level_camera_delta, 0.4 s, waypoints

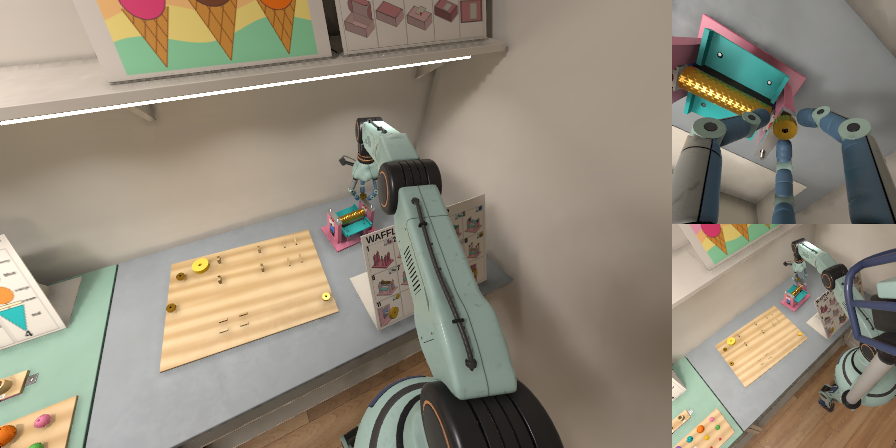R 101 609 731, 1 100 0, 87 -1 50, 33, tips 0 -25 146, 21 12 146, -21 12 147. Base. Camera 754, 0 72 69, 100 0 0

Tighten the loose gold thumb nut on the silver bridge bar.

R500500500499397500501t500500500i501501500m500500500 B500500500
